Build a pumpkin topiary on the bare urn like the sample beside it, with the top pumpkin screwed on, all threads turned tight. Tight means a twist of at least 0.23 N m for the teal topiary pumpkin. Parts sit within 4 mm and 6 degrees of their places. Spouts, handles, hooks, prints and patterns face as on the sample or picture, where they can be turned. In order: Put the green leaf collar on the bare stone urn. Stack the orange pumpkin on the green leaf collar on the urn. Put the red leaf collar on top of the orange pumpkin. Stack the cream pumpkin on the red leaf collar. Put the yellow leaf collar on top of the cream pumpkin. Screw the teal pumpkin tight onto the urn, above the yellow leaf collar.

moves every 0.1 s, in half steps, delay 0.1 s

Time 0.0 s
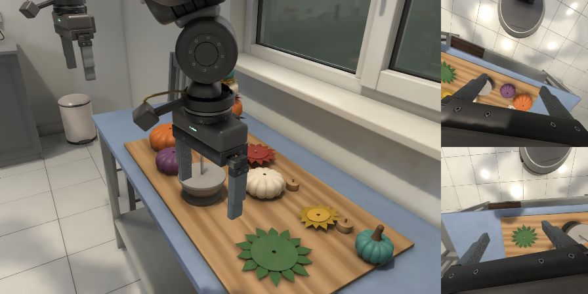C528 R497575354500600500436500577110e472480303 L421555442500600500436500577110e364452455

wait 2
R500498496
R503496492
R503494486500502498500
R504492480
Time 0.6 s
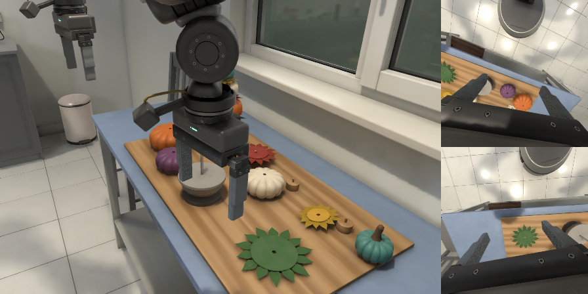C528 R497575353500600500436500577110e472480302 L421555442500600500436500577110e364452455

R506488476502504498500e488492477
R507486470502504498500e484490473
R507486466502504498500e483492466
R506486460502504498500e483496462
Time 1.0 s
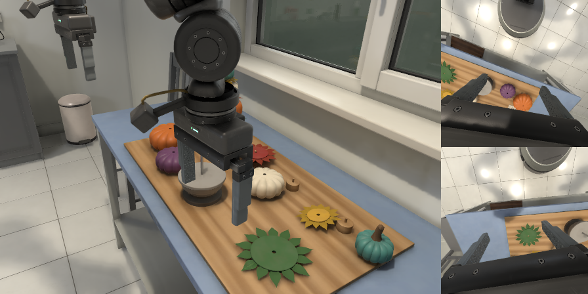C528 R499573348502600501438500579110e470478298 L421555442500600500436500577110e364452455

R506486456502506498500e480496458
R504488454504506498500e478498454
R500490452506506499500e476502450
R498490452506506499500e475506448
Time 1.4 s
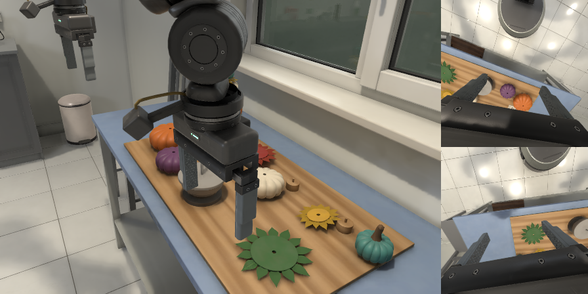C528 R500570339503600504441498581110e466478289 L421555442500600500436500577110e364452455

R494494451506506501500e475510448
R492498453508504503500e473514445
R488502455508504503500e473520443
R486508459510504503500e473526443
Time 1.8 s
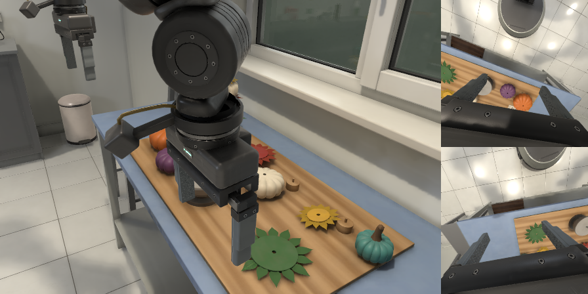C528 R498569329502600510444493583110e460480278 L421555442500600500436500577110e364452455

R481512462512502503500e473532445
R477516470514500505500e475538448
R474520480514498505500e478544452
R473526488516496505500
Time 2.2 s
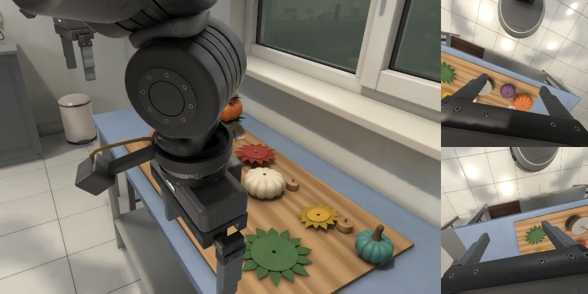C528 R494572322500598518446484582110e454487266 L421555442500600500436500577110e364452455

R470530497516494505500
R467530509517490508500e491556469
R466530521517488508500e496564474
R465532531517484508500e502570478
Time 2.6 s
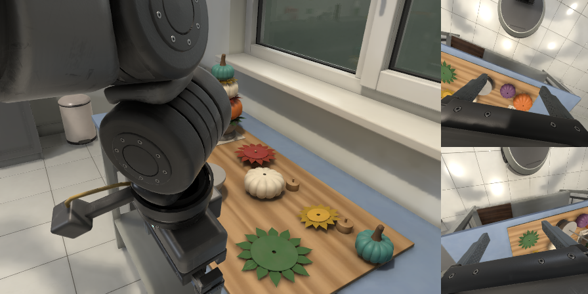C528 R488578322494595530442472577110e451498257 L421555442500600500436500577110e364452455

R464532541520482506500e505566488
R464528549520480506500e510566497
R463522557520476506500e518566506
R462518565518472504500e527566514
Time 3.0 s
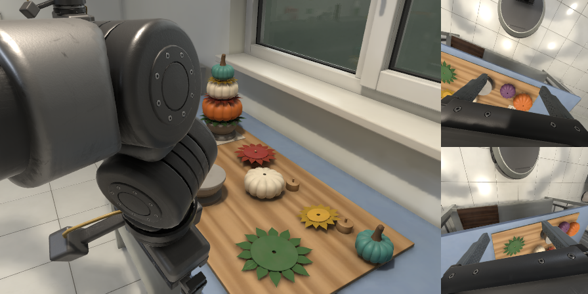C528 R481584331485590541434460564110e452511254 L421555442500600500436500577110e364452455

R464514569518470502500
R464508571516468499500
R462504571514466499500e535544535
R464498571512466497500e540534542
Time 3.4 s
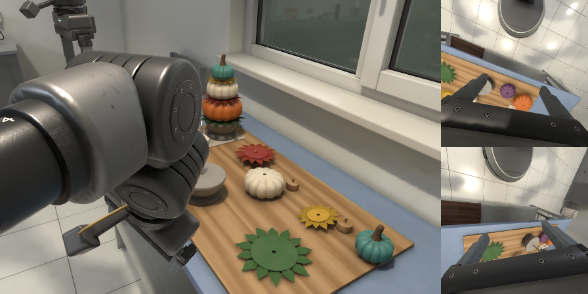C528 R473587345475584547423453542110e458523258 L421555442500600500436500577110e364452455

R466494569510464495500e542520548
R466492563509462493500e544510552
R467488559507462491500e541498554
R469484551505464488500e539492554
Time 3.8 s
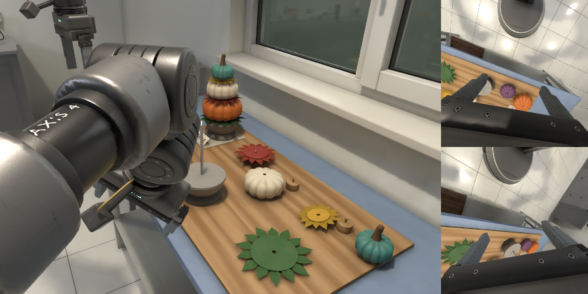C528 R466586358465582545413454517110e466528268 L421555442500600500436500577110e364452455

R474482546505464486500e536482551
R478480540501464484500e533472557
R481480532499464484500e533466555
R486480525497466484500e528460551
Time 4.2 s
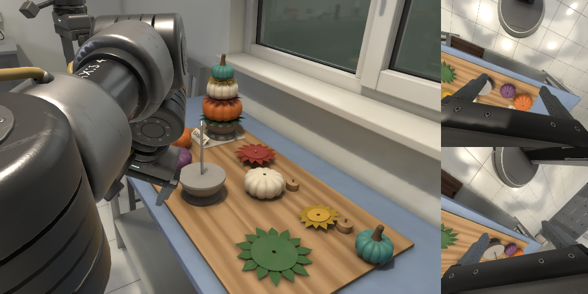C528 R461582368463585538407463493110e474525279 L421555442500600500436500577110e364452455

R488480519496468482500e522452550
R493476513494470479500e518444548
R497476508494472481500e512442541
R502478502494474481500e505440539
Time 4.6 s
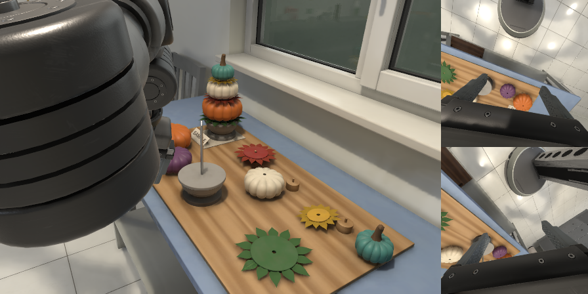C528 R459578371467590528407473475110e479515290 L421555442500600500436500577110e364452455

R506478499492478481500e503442532
R508476495490480481500e499440532
R511476491490482481500e495440530
R513476489490484481500e492442523
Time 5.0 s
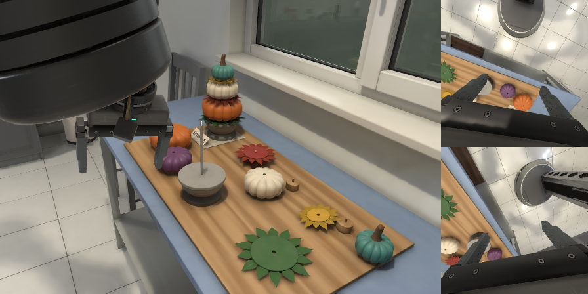C528 R461573371477596517410485459110e479503297 L421555442500600500436500577110e364452455

R515476487492486481500e488444519
R515478487491488483500e486448517
R515478485491488485500e487454515
R513478485491490487500e485456513
